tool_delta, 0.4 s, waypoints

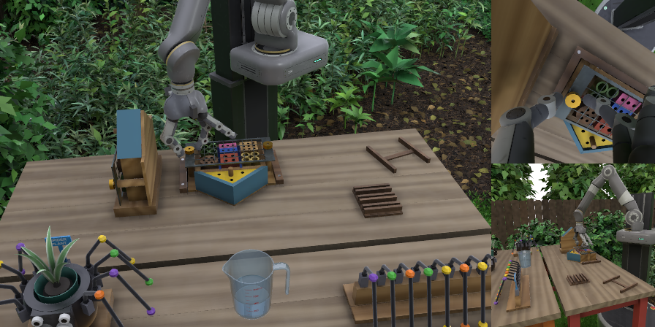R -187 756 1219, -1 100 1, 85 1 53, 34, tips 0 -29 176, 30 123 159, 0 28 178, -30 125 157. Base. Camera 863, -2 56 83, 100 4 0

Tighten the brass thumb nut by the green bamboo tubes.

R499501500500499501493t500504500i500503497m500497500r500500500 B500500500
